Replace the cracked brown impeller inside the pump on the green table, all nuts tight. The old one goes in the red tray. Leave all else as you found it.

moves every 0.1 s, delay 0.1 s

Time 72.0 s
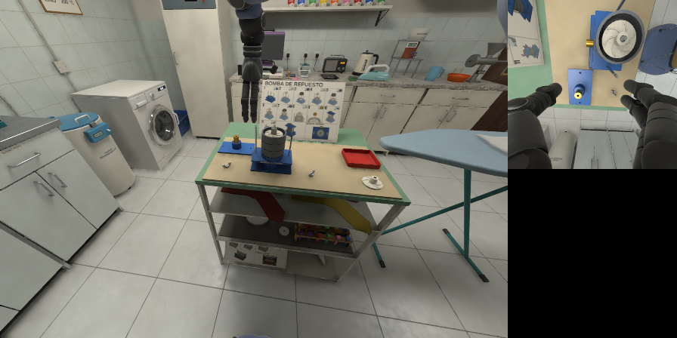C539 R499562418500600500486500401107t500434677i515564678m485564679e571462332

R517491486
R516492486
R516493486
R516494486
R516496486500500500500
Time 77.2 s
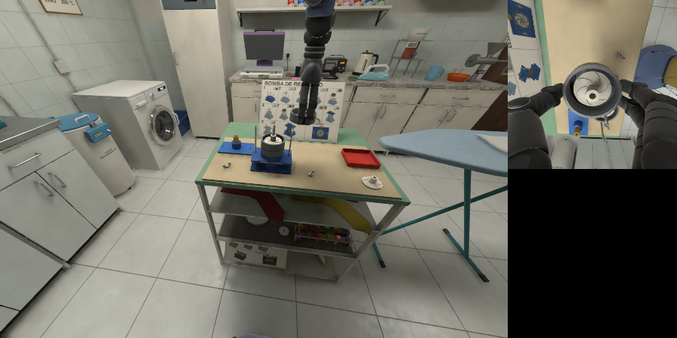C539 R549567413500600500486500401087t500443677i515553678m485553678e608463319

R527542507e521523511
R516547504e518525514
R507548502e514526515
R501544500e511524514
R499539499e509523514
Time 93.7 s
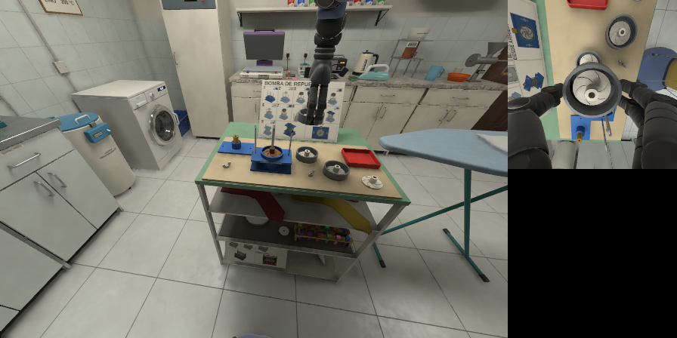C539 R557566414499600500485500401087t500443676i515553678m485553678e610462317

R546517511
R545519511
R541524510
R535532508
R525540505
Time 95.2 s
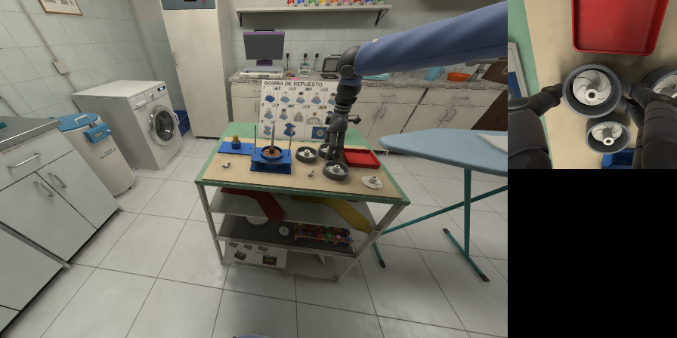C539 R584611421500600500485500401087t500443676i515553678m485553678e632492327

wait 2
Rt500512500i500490500m500490500
R499499499t500504500i500497500m500497500
Rt500499500i500501500m500501500
R499497499t500498500i500502500m500502500
R499492499t500497500i500503500m500503500
R499484499t500496500i500504500m500504500
R499474499t500494500i500508500m500508500
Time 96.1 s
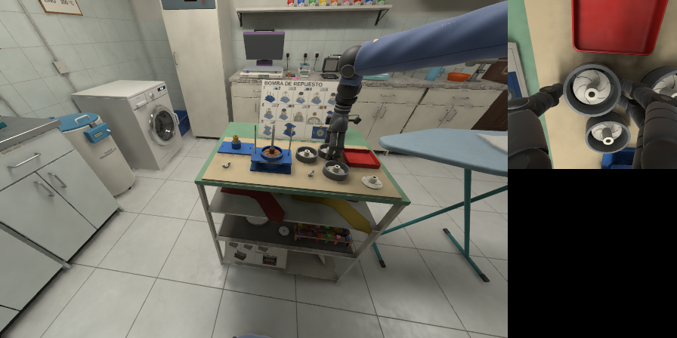C539 R584608421500600500485500401095t500439676i515556678m485556678e632490326

R498466499t500506500i500495500m500495500
R494458498t500515500i500488500m500488500
R488451496i500489500m500488500e486477494
R478452494t500509500i500488500m500488500e481476495
R468457492t500511500i500488500m500488500e479479498
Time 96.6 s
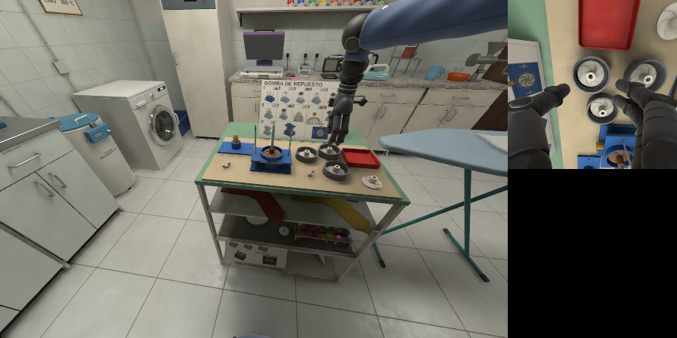C539 R580586420500600501485501401073t500451677i515547678m485547678e627480321

R460465490t500511500i500488500m500488500e478483502
R455471489t500512500i500488500m500488500e477483503
R452475488t500512500i500488500m500488500e470477500
R450476488t500511500i500494500m500494500e468477499
R450476487t500505500i500494500m500494500e472483501
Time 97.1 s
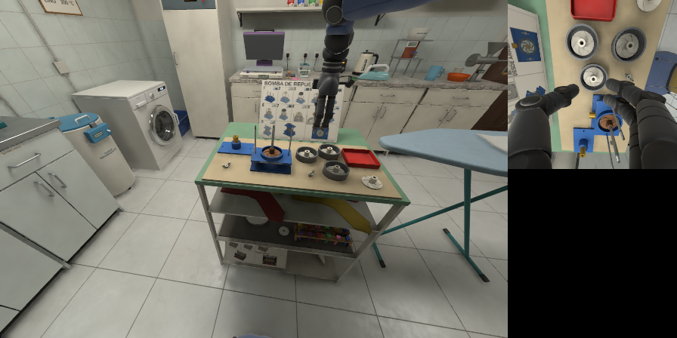C539 R557571414501600501485501401038t500469677i515530678m485529678e613467320

R452477487i500499500m500499500e476489504
R453478488t500504499i500495499m500495499e476491504
R454480489t500502500i500498500m500498500e471486500
R456482489t500505499i500495499m500496499e469481496
R458485489t500500501i500499500m500501500e473486499
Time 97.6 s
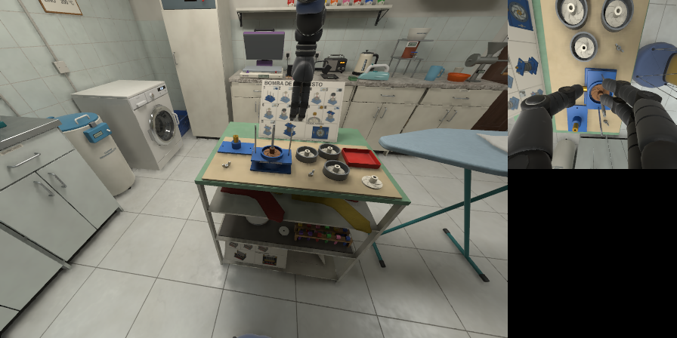C539 R530560408501600500485501401027t500474676i515524678m485524678e598458319

R461496489t500499500m500501500e481497506
R465508491i500501500e487505511
R475522494e495512515
R485533496e502518518
R493541498e508522520
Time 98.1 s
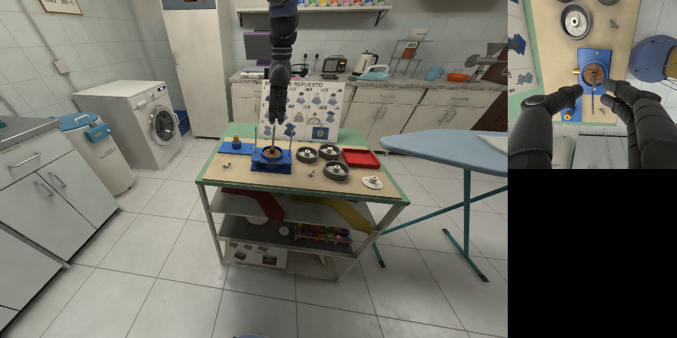C539 R517568405501600500485500401030t500473676i515525678m485525678e592460324

R497542499e513528523
R499538499e513529521
R500533499e510523516
R499522499
R498514498
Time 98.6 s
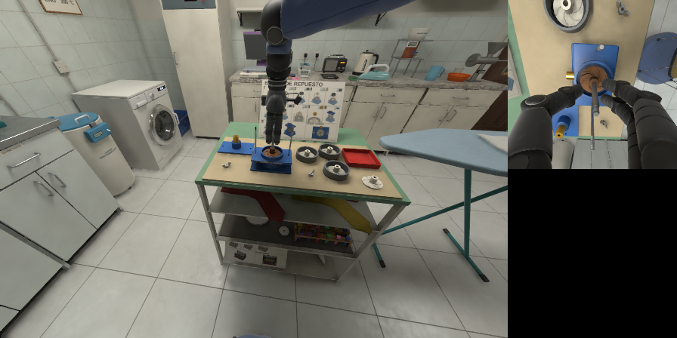C539 R517587405500600500485500401030t500473676i515525678m485526678e596471333

R498506498
hold
hold
hold
R499504500
R500509500
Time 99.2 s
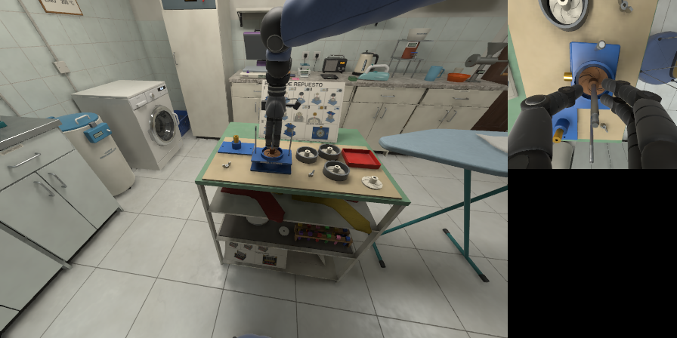C539 R517589405500600500485500401030t500473676i515525678m485526678e597473334

R500513500
R499513499500499500500t500503500i500496500m500496500
R499511499t500504500
R499507499t500504500i500496500m500496500
R499503499t500504500i500496500m500496500
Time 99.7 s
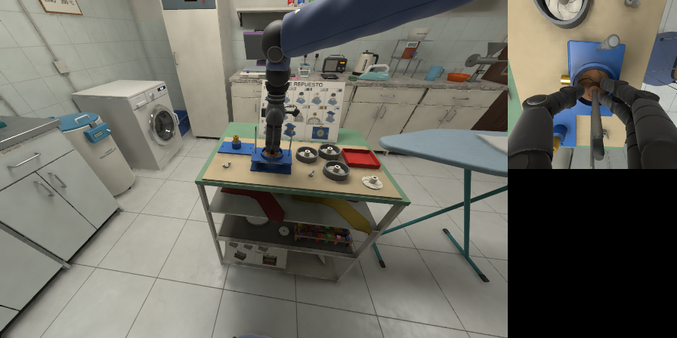C539 R517596405500600500486500401023t500476676i515522678m485522678e598476336

Rt500504500i500496500m500496500
Rt500504500i500496500m500496500
Rt500504500i500496500m500496500
Rt500504500i500496500m500496500
Rt500501500i500495500m500501500
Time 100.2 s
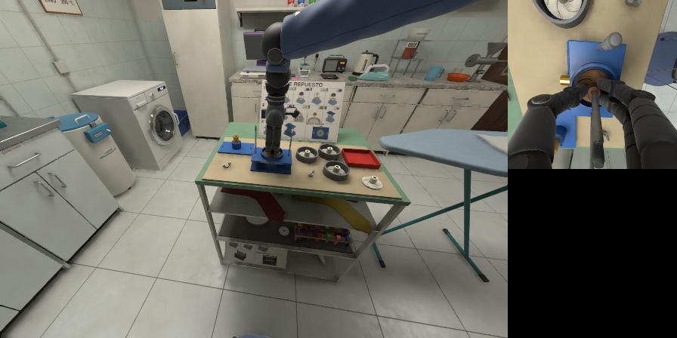C539 R517596405500600500486500401012t500482677i515516678m485517678e598477337

Rt500502499i500498499m500498499
Rt500506498i500496498m500495498
hold
hold
R499490499t500506498i500496499m500494498
R499481499
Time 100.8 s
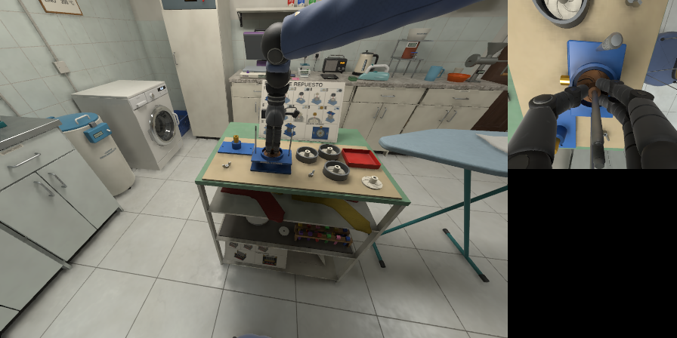C539 R517595405500600500485500401010t500483676i515515678m485517678e598476336

R499472499
R498466499i500495498m500493498e494484489
R498462499e493481487
R498460498t500507497e493482487
R499460499e493484488
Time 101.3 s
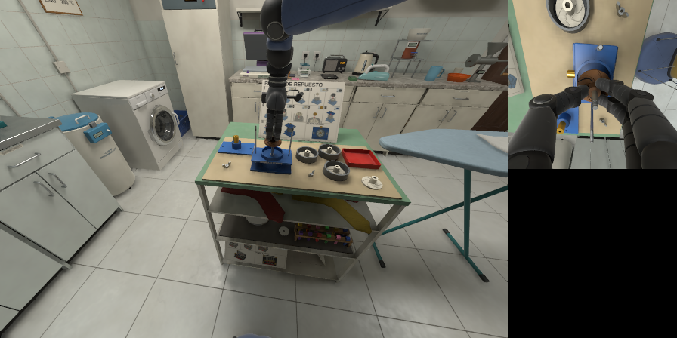C539 R517578405500600500486500401010t500483676i515515677m485516678e596467329

R499461499e492484488
R499462499t500508497e491484488
R499464499i500495498m500493497e491486489
R504468499e491484486
R511472500e490479480
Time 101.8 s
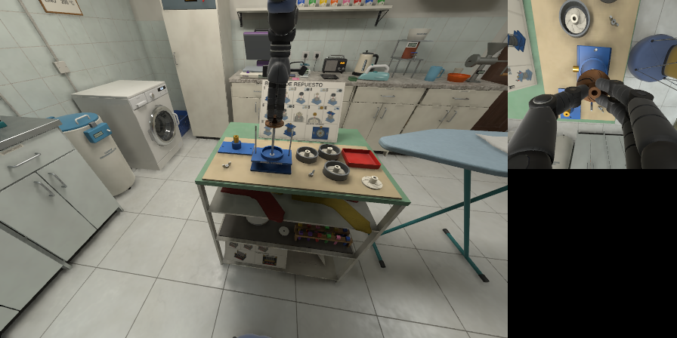C539 R518559405500600500486500401009t500483676i515514677m485516678e592458322

R520483500e499485483
R527496500e512496490
R536507502e523504495
R541513502e527508496
R545515502e531512497
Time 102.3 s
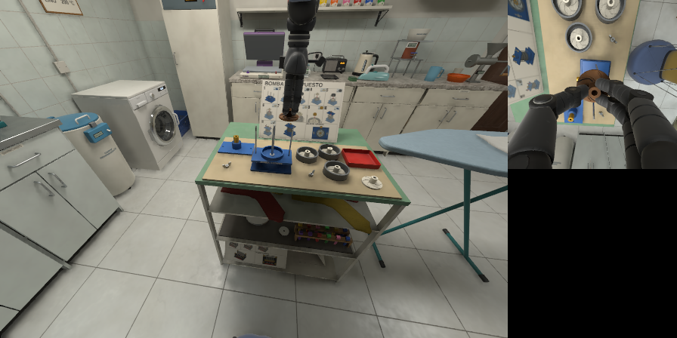C539 R536559406500600500486500401009t500483676i515514677m485516678e599455315

R549516502m500492498e536516499
R551517501e536516498
R552518501e532514495
R552518502m500492497e529513494
R550517502e527513494
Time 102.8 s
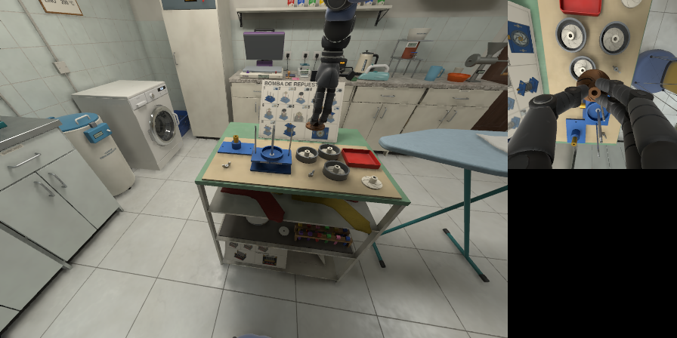C539 R561568407499600500486500401009t500483676i515514677m485516678e617462312

R551518502e526513494
R551518502e525513494
R551517502e524513494
R551516502e522514494
R551517502e523517495
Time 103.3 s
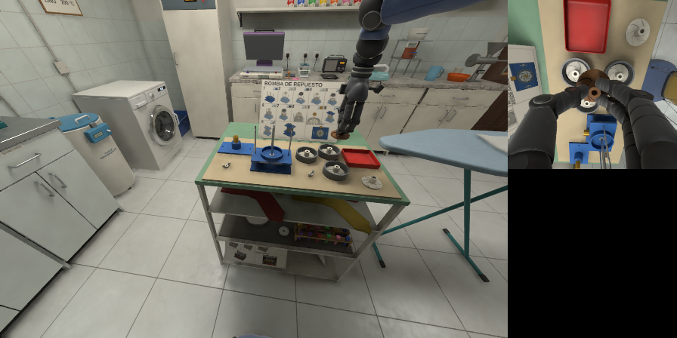C539 R592579409499600500486500401009t500483676i515514677m485516678e631468307

R550518502e525521498
R548522502
R543526501e526527501
R532528501e525532504
R521527500
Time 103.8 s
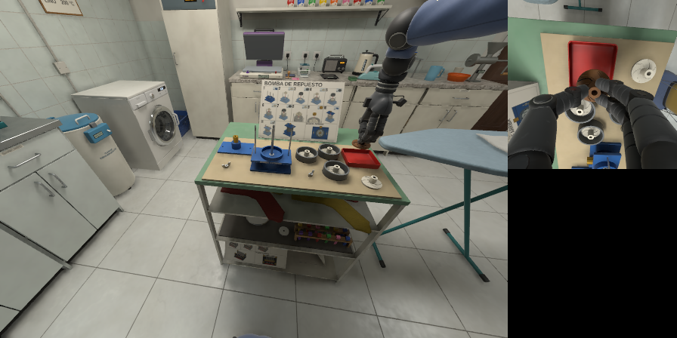C539 R613592410499600500486500401009t500483676i515514677m485516678e644481306

R510522500
R504516499
R500508499
hold
hold
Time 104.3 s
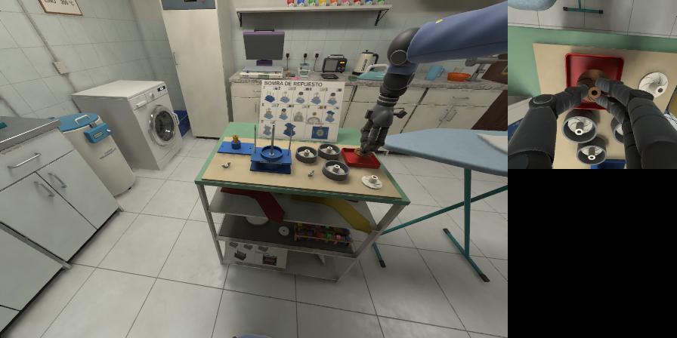C539 R616599410500600500486500401009t500483676i515514677m485516678e647486307

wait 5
R498502500
R497507501
R497511501
R498512500e506515507
R499512499e509519506
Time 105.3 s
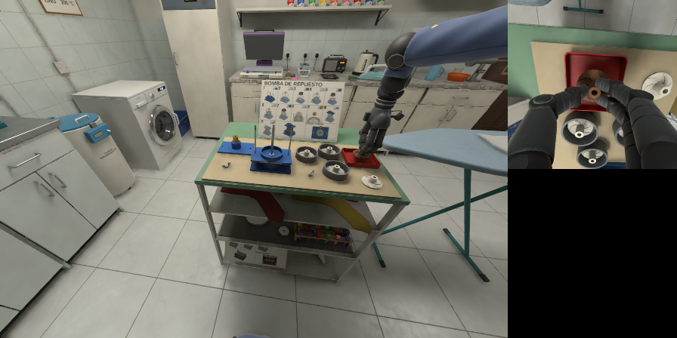C539 R616603410500600500486500401009t500483676i515514677m485516678e648489309

R499512499e509519506
R499509499
R499504499
Rt500507497i500497499m500493497
Rt500508497i500496499m500492497
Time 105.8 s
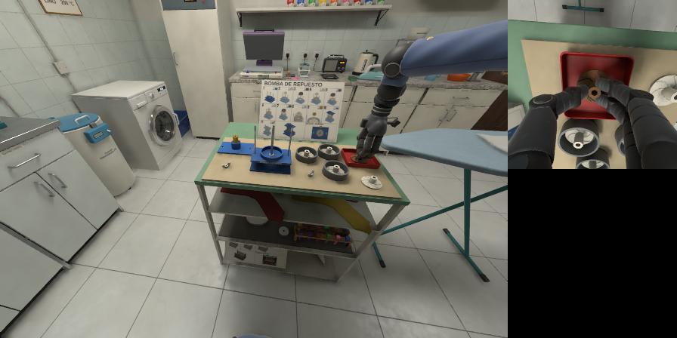C539 R616609410500600500485500401009t500483676i515514677m485516678e650494310

hold
R499500499
Rt500506498i500497499m500494498
Rt500502499i500499499m500498499
R499499499t500499500i500501500m500501500
Rt500498500i500502500m500502500
R499498499t500497500i500504500m500503500
R499493499t500496500i500505500m500504500
R498487499
R498481499i500503500
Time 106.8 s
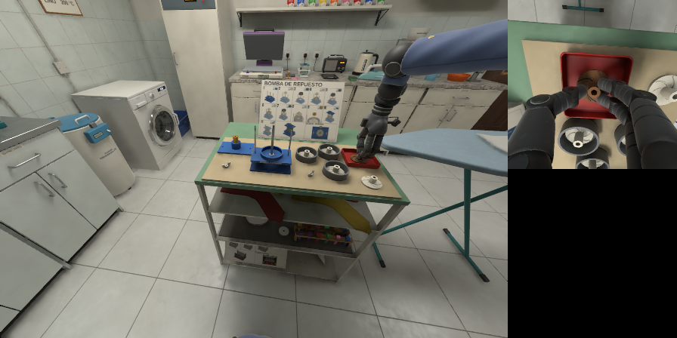C539 R616606410500600500486500401019t500478676i515519677m485521678e650493309

R499478498t500496500i500505500m500504500
R499478494t500496500i500505500m500504500
R498480489i500504501
R497487481
R496494474t500499500m500501500e510498484
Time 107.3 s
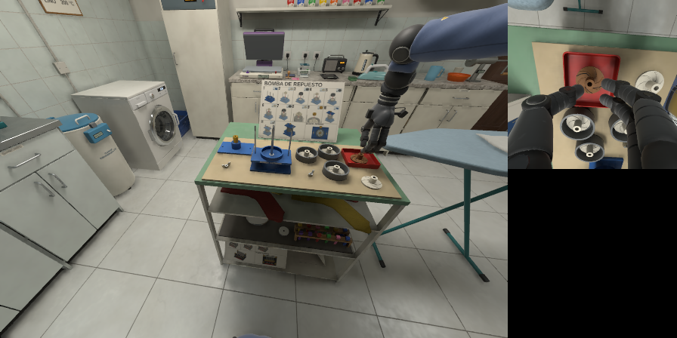C539 R615597406500600501486501401028t500474676i515525678m485525678e652489304

R496498467
R495500462
R495500460
R495501462e517505478
R495501464e515504479
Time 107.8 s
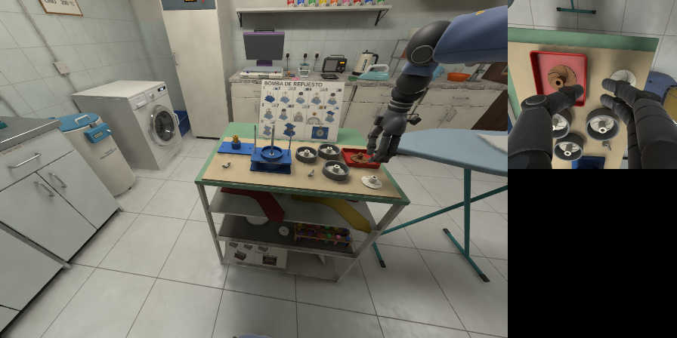C539 R613598387500600501486501401029t500473676i515525678m485525678e661490291

R495502465e514506480
R496503470
R497505476
R498505487
R498505495
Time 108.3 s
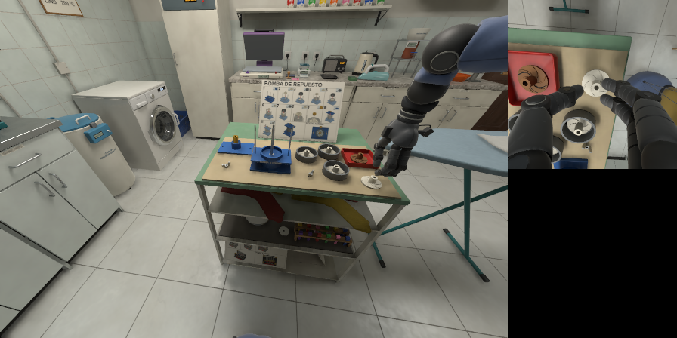C539 R611600374500600501485501401029t500473676i515525678m485525678e667493283

hold
hold
hold
R495503499
R492509499
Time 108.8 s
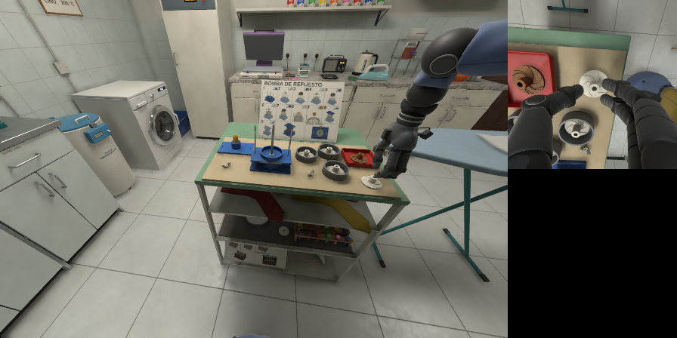C539 R610602374500600500485500401029t500473676i515525678m485525678e667493283

R494513499
R497514499t500503500i500496500m500496500
R499512499500501500500t500504500i500495500
R499508499i500495500m500496500e500503503
R499504499t500504500i500495500m500496500
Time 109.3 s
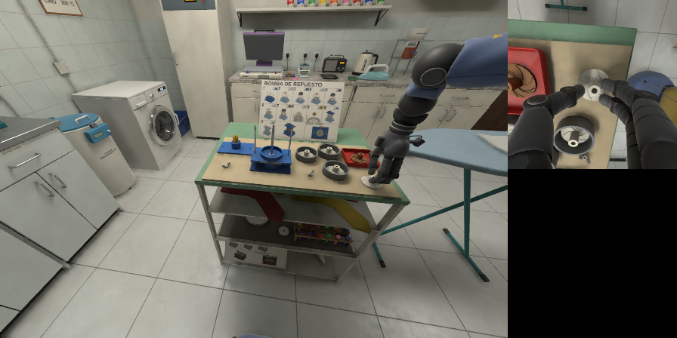C539 R609609373500600500485500401022t500477676i515521678m485522678e667496286

Rt500504500i500495500m500496500
Rt500504500i500495500m500496500
Rt500504501i500495500m500496501
Rt500504500i500499499m500496500
Rt500499500i500500499m500495500
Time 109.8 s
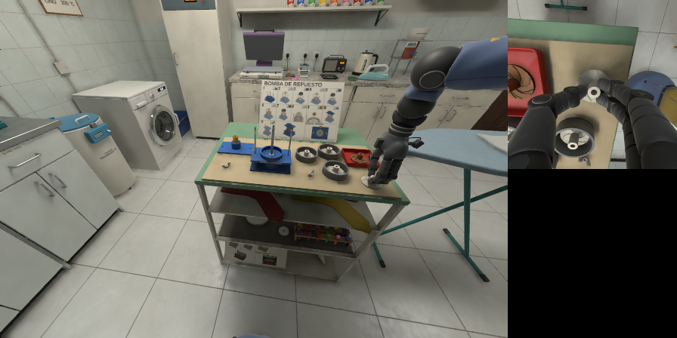C539 R609609373500600500485500401012t500481677i515517679m485517679e667496286

Rt500502499i500496499m500498499
Rt500506497i500493498m500496498
Rt500507498i500494499
Rt500508497
R499497499m500496499
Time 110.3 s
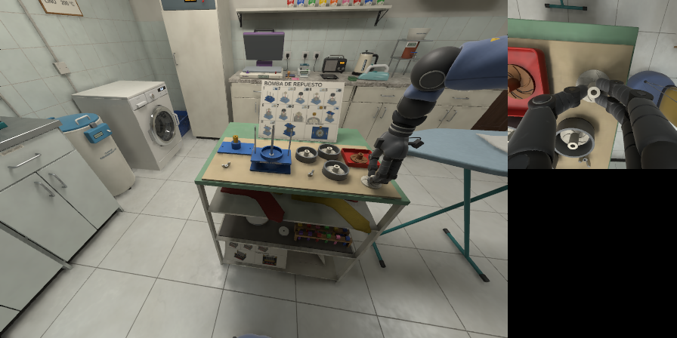C539 R609609373500600500485500401010t500482676i515515678m485515678e667496286

R499492499i500494498
R498485500
R494473501t500506498m500495498
R487465503
R476464506e483480509
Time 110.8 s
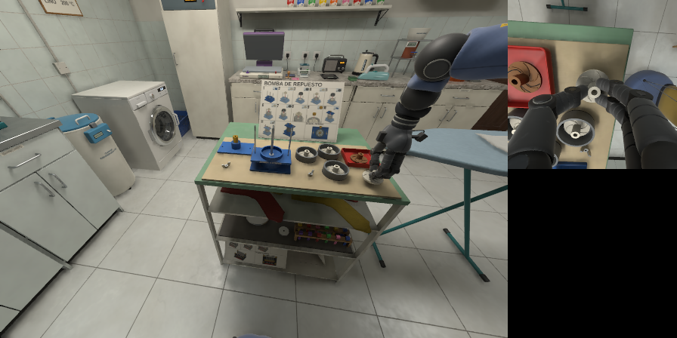C539 R607600374500600500485500401010t500482676i515515678m485515678e665491285

R466468510e477477516
R458472513e474479521
R455474514e472481524
R454475514e471482524
R453475514t500507497i500493497e470483523
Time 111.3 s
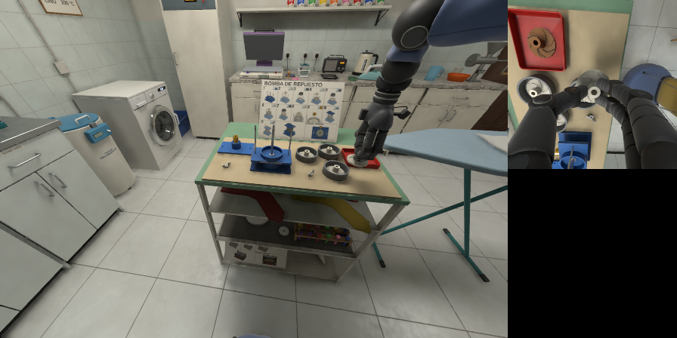C539 R586585381500600500485500401010t500482676i515515678m485515678e650479295

R453475514t500506498i500494498e468482521
R452474514t500507498e461472516
R452474514e459471514
R453474514e463480516
R454475514t500508497i500492497m500494498e465487518
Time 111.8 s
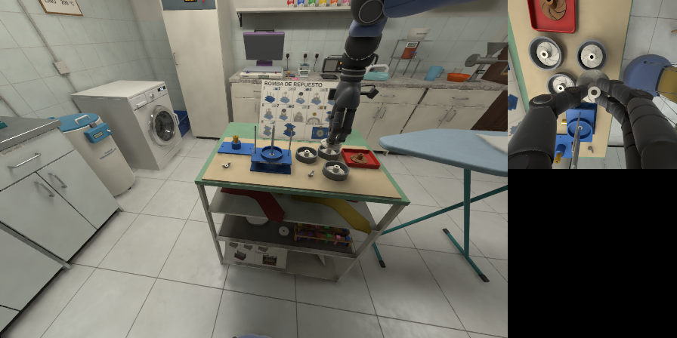C539 R562572389501600500485500401010t500482676i515515678m485515678e630466305

R454475514t500509497e465488518
R453475514e464489517
R453474514
R455476513e462489514
R459479512e458482505
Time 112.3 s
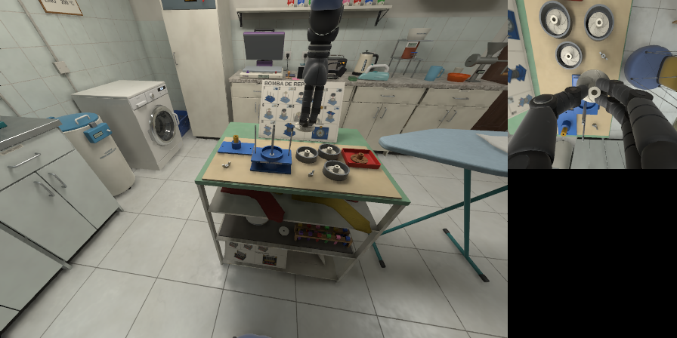C539 R538559397501600499485500401009t500483676i515515678m485515678e609458313

R463482511e461484503
R464484510e467491507
R466493510e473500513
R468502510e477505516
R477512506e488509516
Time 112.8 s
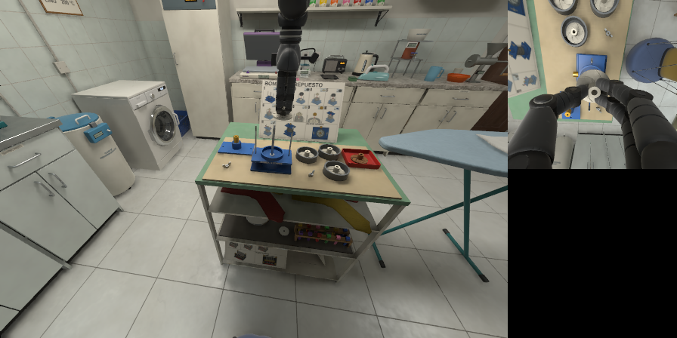C539 R520554404501600499485500401009t500483676i515515678m485515678e590453317

R487517503e498511513
R496515500
R499508499
R499502499
hold
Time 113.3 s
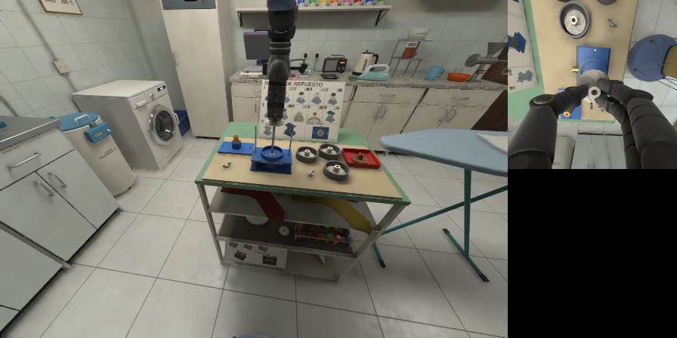C539 R517561404500600500485500401009t500483676i515515678m485515678e590456321

hold
hold
R499502499
R499505500
R498506500
R498507499
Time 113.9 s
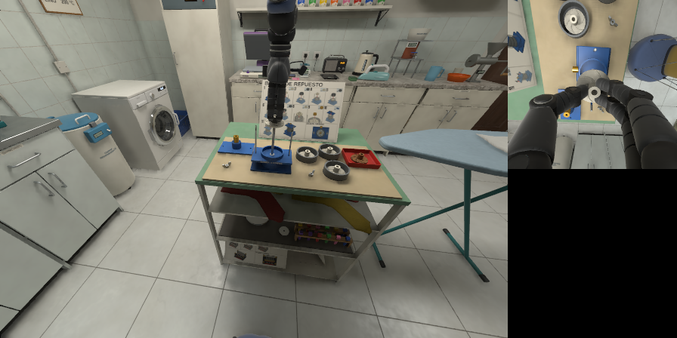C539 R517563405500600500485500401009t500483676i515515678m485515678e590458322

R499508499
R499510499
R499514499
R499519499
R499526499
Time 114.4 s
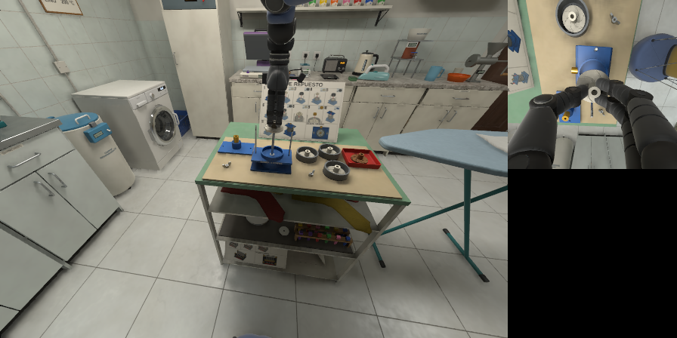C539 R517569405500600500485500401009t500483676i515515678m485515678e592461325

R499531499e505515513
R499533499
R499532499
R499529499
R499525499
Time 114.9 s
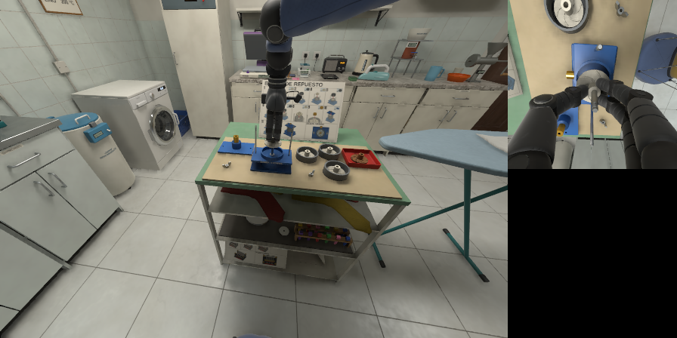C539 R517586405500600500485500401009t500483676i515515678m485515678e595469332

R499520499
R499516499
R499510499
R499506499e499503503
R499503499
